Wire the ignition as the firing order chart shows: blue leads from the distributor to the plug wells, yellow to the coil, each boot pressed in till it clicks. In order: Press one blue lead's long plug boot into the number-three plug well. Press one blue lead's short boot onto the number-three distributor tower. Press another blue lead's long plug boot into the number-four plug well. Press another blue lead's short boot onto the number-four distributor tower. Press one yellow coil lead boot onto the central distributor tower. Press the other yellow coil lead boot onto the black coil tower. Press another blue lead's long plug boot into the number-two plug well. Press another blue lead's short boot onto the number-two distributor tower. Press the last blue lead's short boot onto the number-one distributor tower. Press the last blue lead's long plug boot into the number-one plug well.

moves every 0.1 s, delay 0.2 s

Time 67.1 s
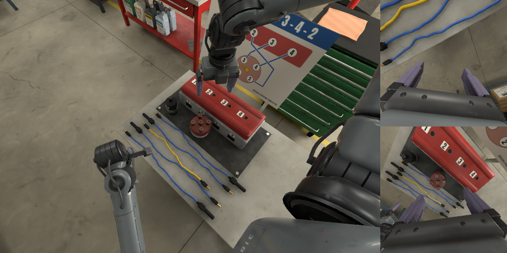C564 R520617345499600501599501514094e589521330 L444673291501600502516501401094e467646207 E453564

hold
R500504497499500501500 L498500498500502501500
R501509493497501502500 L495500496500504503500
R501516487494502503500 L492501494500507505500
R501521482493502505500 L490501493500510507500
R501525477491503507500 L488500491500512508500
R500527473490504508500 L486499489499514510500
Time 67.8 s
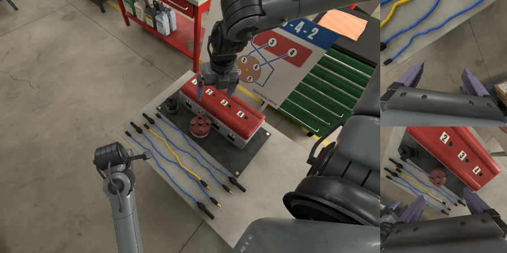C564 R520622341496600494599505512094e591524331 L441673289496600502508502400094e466646205 E453564

R499526471489505508500 L485499489499515510500
R497523471489505508500 L486499490499516510500
R497521471489505508500 L488499491498516510500
R496518471489506508500 L488499491497516510500
R494515472489507507500 L488498491498515509500
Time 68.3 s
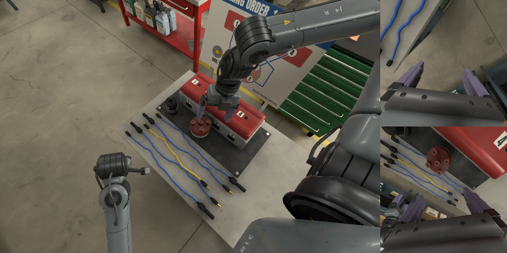C564 R520636326480595476598521501094e603541335 L434672283478597504479499402094e459648197 E453564

R493513473490507507500 L489498492498515509500
R494511475490507507500 L490498492497516509500
R493508477491506507500e520565488 L491497493496516509500
R492507478491506506500e515562484 L491497493496515509500
R492506479490507506500 L490497493496515509500
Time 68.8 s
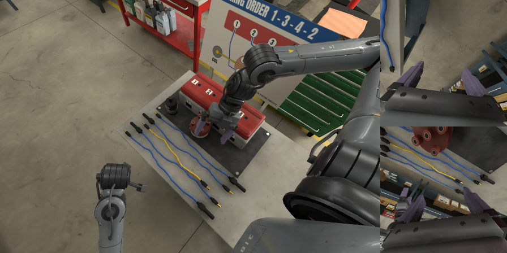C564 R516643311463585462593533483094e614565332 L428671279462592508452488413094e451647188 E453564

R490505479490508506500 L491498493496516509500
R490504479490508506500 L493497494496516508500
R489502481490508506500 L493497494495516508500
R488501482489508506500 L493497494495516509500
R488500483489508506500 L492497494495515509500
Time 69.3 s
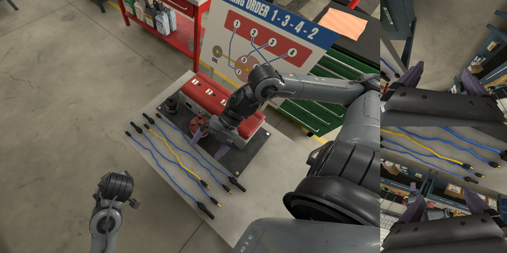C564 R511646300448571454585539463094e620593322 L423669275451586515432472432094e443645181 E453564

R487500484489508506500 L493497495495515508500
R487499485489507506500 L494498495495516508500
R486499486489507506500 L494497495495516508500
R485498487489507505500 L493497495494515508500
R484498487488506505500 L494497495494515508500
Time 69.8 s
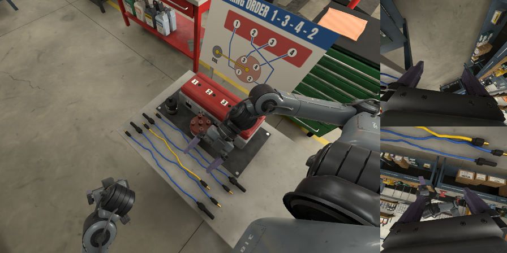C564 R504646291433554449574538444094e623606312 L419668272442578523421454459094e434640174 E453564

R484498488488506505500 L494497495494515508500
R483497488488506506500 L494497494493515508500
R482497488488505506500 L495497495493516508500
R481497489487504505500 L495498496493516507500
R480497488487503505500e488519490 L494497496493515507500
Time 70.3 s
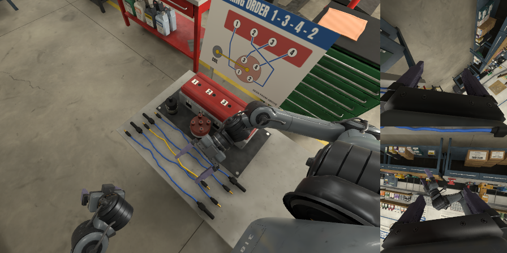C564 R495645284422535447562530428094e622617302 L416666269438572531422438489094e425633168 E453564

R480497487487502506500e487518492 L494497495493515507500
R479497487487501506500e483520491 L495498495493515507500
R477497486487499506500 L495498495493516508500
R476496484487498506500 L495497496493516508500
R476496482488497506500 L494497496493515507500
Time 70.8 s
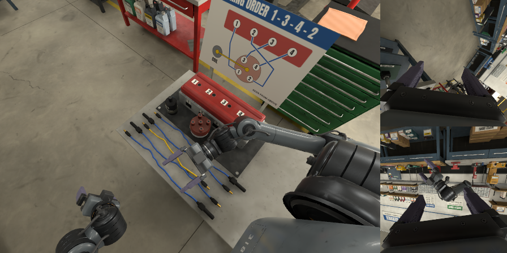C564 R483643277418513444557517420094e614629296 L413665267439568540433428520094e415623164 E453564

R477496481488496506500 L496499495492515506500
R477495480489494507500 L495499495492515506500
R477494479489493507500 L494498494492515507500e483458502
R477494478490492506500 L494497494492515507500
R478495476491491506500 L495498495492515506500
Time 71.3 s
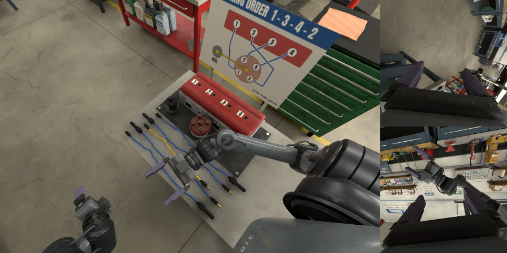C564 R470640266423489437563506422094e599641291 L411664264443566548454425548094e402601165 E453564

R480495475492490506500 L495499495492515506500
R481495475492490506500 L495498495492516506500
R482496475493489506500 L496497495491516506500
R485497474495488505500 L496497494491515506500
R487497474496488505500 L495497495492515506500
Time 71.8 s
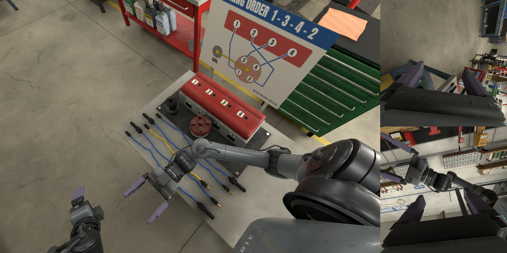C564 R459638253438469428575502434094e579648290 L408662261449567554481430569094e397585163 E453564

R488499475496487505500 L495498495492515506500
R489501476497487505500 L496498494491515506500e500487493
R492502478499487505500 L496497495491516505500
R494504480500486505500 L496497495491515505500
R495505483501486505500 L496497494491515505500
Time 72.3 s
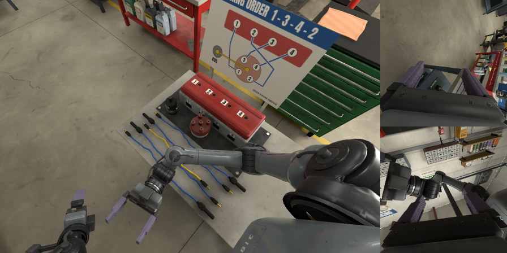C564 R452637239461458418589506454094e557648293 L405661258457571556511443581094e397578157 E453564

R497506487503487505500 L496496495491515505500
R498507490504488506500 L496497495491515505500
R499506494505488507500 L497497495490515505500
R500505497506489507500 L497497495490515505500
R501504499507490508500e465467516 L497496496491515505500
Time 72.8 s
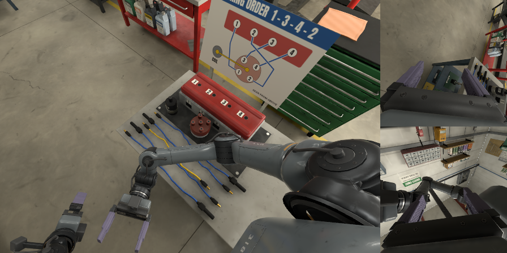C564 R450640231487458410596517478094e533639301 L403659255466577554540460582094e397573153 E453564

R503502499507490509500 L498497495491515505500
R504501500507490509500 L497497494490515506500
R504500501507491509500 L497496494490515506500e498489505
R504499502507491509500 L497496495490515505500e499488506
R506498502506491509500 L497496495490515505500e499491505
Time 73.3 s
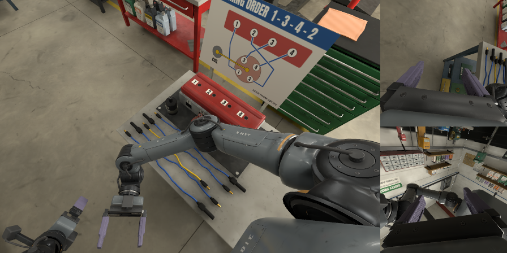C564 R451642231510470405594534499094e513622308 L402657252473583548566480572094e397568153 E453564

R506498503506491509500 L496496494490514506500e500490505
R508499503507490509500 L497496494490514506500
R509498504507490509500 L497496494490515505500
R509498504506490509500 L497496494490515505500
R510499504507489508500 L496497493490514506500
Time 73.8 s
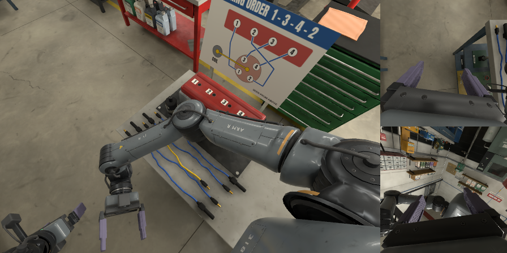C564 R455640233533487406584550523094e500602310 L400654249476589538587502550094e397561157 E453564

R512499505507489507500 L496496494490514506500
R512499506507489507500 L496496494490514506500
R513500507507489506500 L496497493490514506500
R514500507507489505500 L496496493490514506500
R515500507507489505500 L496496494490514506500e500488512
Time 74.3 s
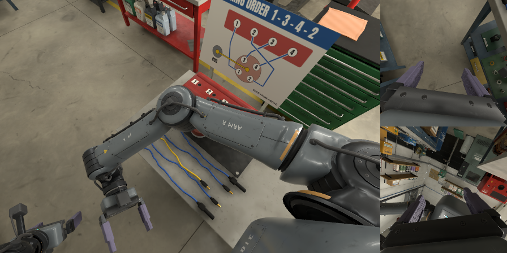C564 R461640235550503414571556543094e494589309 L398652246475593529595518525094e397558160 E453564

R516500508508488505500 L496497494489514506500
R517501508508488505500 L496497493489514506500
R518502509508489504500 L495497493490514506500
R519502509508489503500 L495496494490514505500
R519502509509488503500 L496496494489514505500
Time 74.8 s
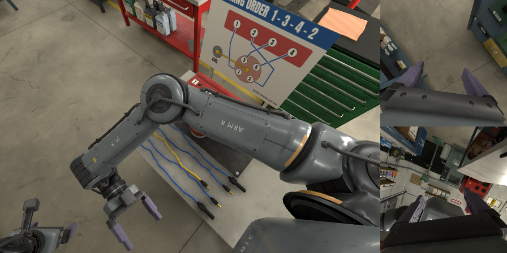C564 R470641240566520428554554565094e489574306 L395651242471594518595531494094e397553166 E453564

R519502509509488503500 L496497494489514506500
R519502510509489503500 L496497494489514506500
R519502510509489503500 L495497494489514505500
R518502510510490503500 L495497495489514505500
R513502506507492503500 L497498496492510504500
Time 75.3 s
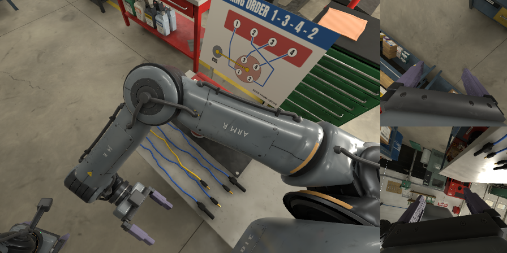C564 R480642245578535448536544583094e486560300 L393649238464593507585536462094e397549172 E453564

R506501503e498498495
L500500499499501500500
hold
hold
hold
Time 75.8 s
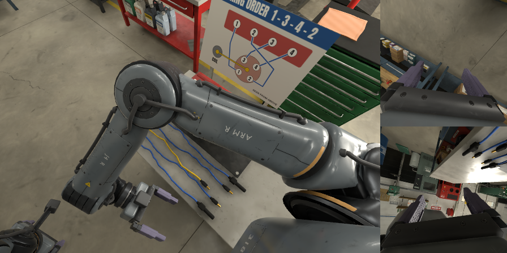C564 R485643247581541458527538589094e486555296 L392648237461592503578535448094e397548176 E453564

R507501503505496502460 L498499498496506502460
R514502506509491504460 L496498496491512504460e502493510
R516502507510490505460 L496497496489514505460e503491514
R515503507509491505500 L496497496489514505500e503493514
R513503506509491506460 L497497496489514504500
R511502505509491507461 L497497496489514504460
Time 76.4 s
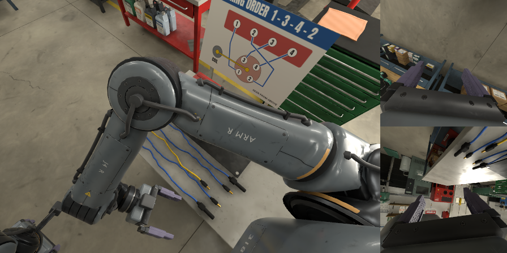C564 R490643249582549471515529594089e486551294 L390647236456590499568532434094e398545180 E453564

R508502504508491508500e501494499 L496498496488514505460
R507502503508491509500 L496498497488514505470
R505502503507492510500 L497498497489514504500
R502502501507493511500 L497498497489513503500
R500501500506494510500 L497498498489512503500e507491517
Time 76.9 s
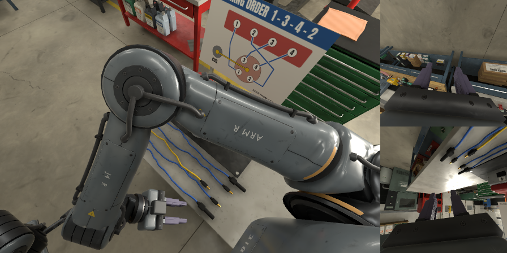C564 R495645252577563494496514599035e486546292 L388646234448585493545520413054e400543187 E453564

R500500499504495509500 L498499499490511503500e510486521
R499500499503496508500 L499499499492509503500
R498500499503497506500 L499499499494507502500
R498500499502498504500 L499500499496505501500
R499500499501499503500 L499500499498503500500
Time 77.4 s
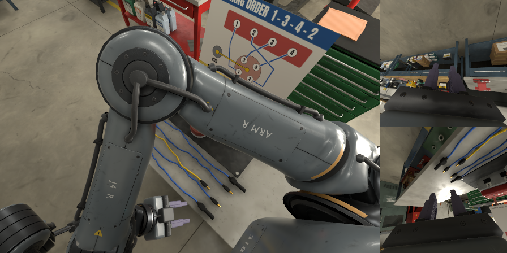C564 R496645252564576509484502599035e487541291 L387645233441580489523504403027e403539195 E453564

L500500500499501500500
hold
hold
hold
hold
